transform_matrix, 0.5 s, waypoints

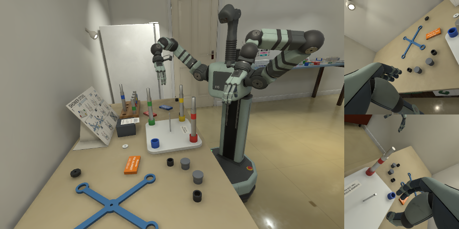R 482 -185 314, 1 1 -100, 56 83 1, 36, tips 12 15 104, 20 64 106, 5 64 105, -9 34 55. L 473 235 294, 0 0 -100, -100 0 0, 81, tips 13 10 103, 18 -89 104, 3 -89 105, -11 -90 102. Base. Camera 1112 551 521, -63 -67 -40, -71 70 -5
right matrix: -0.829 0.559 0.007 0.482 0.559 0.829 0.006 -0.185 -0.002 0.009 -1.000 0.314; gripper: 0.036; thumb: 0.012 0.015 0.104; index: 0.020 0.064 0.106; middle: 0.005 0.064 0.105; ring: -0.009 0.034 0.055
left matrix: 0.000 -1.000 -0.002 0.473 -1.000 0.000 -0.001 0.235 0.001 0.002 -1.000 0.294; gripper: 0.081; thumb: 0.013 0.010 0.103; index: 0.018 -0.089 0.104; middle: 0.003 -0.089 0.105; ring: -0.011 -0.090 0.102
base: 0.000 0.000 0.000

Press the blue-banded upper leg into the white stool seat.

right matrix: -0.468 0.884 0.002 0.504 0.884 0.468 -0.003 -0.381 -0.003 0.000 -1.000 0.315; middle: 0.005 0.065 0.105
left matrix: 0.000 -1.000 -0.001 0.473 -1.000 0.000 0.000 0.235 0.000 0.001 -1.000 0.294
